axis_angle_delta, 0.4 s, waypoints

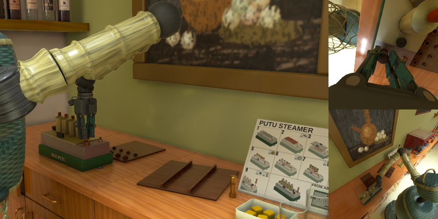R 514 77 153, -1 0 -100, 100 2 -1, 25. Base. Camera -324 -1175 536, 71 68 -19, 69 -72 1

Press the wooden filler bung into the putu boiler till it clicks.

position: 0.0 0.0 -1.1; rotation: -0.46 -0.86 0.21 0.1; gripper: 1.3
base: 0.0 0.0 0.0
